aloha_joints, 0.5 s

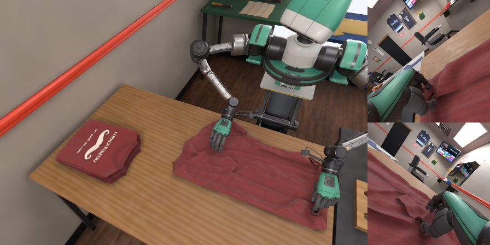R joints 95 65 -116 123 -7 -56 104, 553 -208 845, 50 1 -86, 86 1 50, 34, tips 15 23 125, 21 71 125, 4 71 125, -13 72 122, -28 74 110. L joints 80 52 -87 96 26 -51 73, 654 219 838, 28 1 -96, -96 -8 -28, 19, tips 15 -23 124, 16 -71 125, 6 -44 74, -10 -40 66, -22 -39 60. Torso joints 211. Base. Camera 1207 -60 1746, -60 -31 -74, -43 90 -3
[1.404, 0.905, -1.516, 1.679, 0.451, -0.894, 1.283, 0.20, 0.015, -0.023, 0.124, 0.016, -0.071, 0.125, 0.006, -0.044, 0.074, -0.010, -0.040, 0.066, -0.022, -0.039, 0.060, 1.652, 1.140, -2.019, 2.150, -0.120, -0.980, 1.819, 0.35, 0.015, 0.023, 0.125, 0.021, 0.071, 0.125, 0.004, 0.071, 0.125, -0.013, 0.072, 0.122, -0.028, 0.074, 0.110, 0.211, 0.000, 0.000, 0.000]

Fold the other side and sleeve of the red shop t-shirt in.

[1.515, 0.951, -1.524, 1.731, 0.664, -0.912, 1.092, 0.28, 0.016, -0.018, 0.124, 0.015, -0.076, 0.125, 0.006, -0.043, 0.074, -0.010, -0.040, 0.066, -0.022, -0.039, 0.060, 1.815, 1.191, -2.019, 2.232, 0.223, -0.976, 1.607, 0.44, 0.015, 0.018, 0.125, 0.021, 0.076, 0.125, 0.004, 0.076, 0.125, -0.013, 0.077, 0.122, -0.028, 0.078, 0.110, 0.211, 0.000, 0.000, 0.000]
